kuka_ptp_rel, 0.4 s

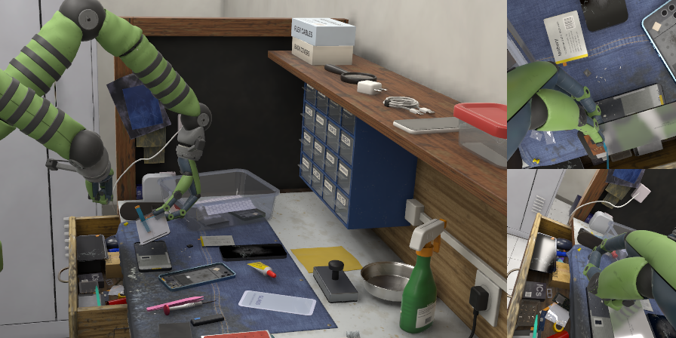R joints -79 65 -25 86 -100 -48 73, 263 441 123, -7 16 -98, -41 89 18, 0, tips 35 91 109, 29 118 144, 5 30 68. L joints 38 21 -25 102 5 57 -4, 307 598 93, -34 -71 -62, -38 -49 78, 0, tips 15 -34 146, 23 -48 144, 6 -48 144. Torso joints 472. Camera 1388 -748 759, -49 81 -30, 85 53 3

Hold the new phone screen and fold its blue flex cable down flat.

R: PTP_REL {A1 0.96, A2 5.90, A3 0.00, A4 -9.08, A5 -1.27, A6 -0.69, A7 4.43}
